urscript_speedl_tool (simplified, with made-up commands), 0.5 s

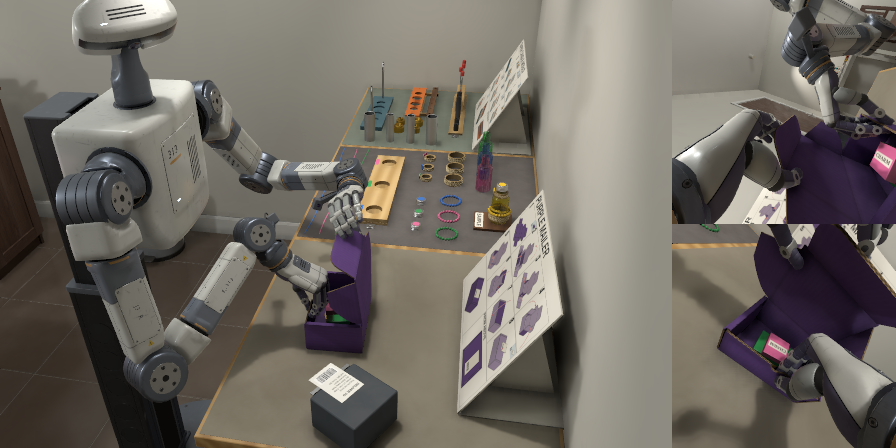R -83 885 1088, 1 100 0, 100 -1 -7, 0, tips 15 40 124, 20 52 125, 5 52 124, -12 50 123, -28 50 109. L 12 751 1150, 32 49 -81, 46 67 58, 61, tips 19 -12 124, 20 -90 125, 4 -86 125, -12 -88 122, -27 -86 110. Base. Camera 1765, -2 53 85, 100 3 0

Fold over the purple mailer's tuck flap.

right: speedl(in_tool([0.000, 0.000, 0.000, 0.00, 0.00, 0.00]), a=5)
right: rq_move(255)
right: set_thumb([-0.002, -0.002, 0.001])
right: set_index([0.000, 0.000, 0.000])
right: set_middle([0.000, 0.000, 0.000])
right: set_ring([0.000, 0.000, 0.000])
right: set_little([0.000, 0.000, 0.000])
left: speedl(in_tool([0.044, 0.049, 0.037, 0.04, -0.29, 0.03]), a=5)
left: rq_move(95)
left: set_thumb([-0.001, 0.000, 0.002])
left: set_index([0.000, 0.003, 0.001])
left: set_middle([0.000, 0.006, 0.001])
left: set_ring([0.001, 0.018, 0.000])
left: set_little([0.000, 0.016, 0.000])
set_base([0.000, 0.000, 0.000])
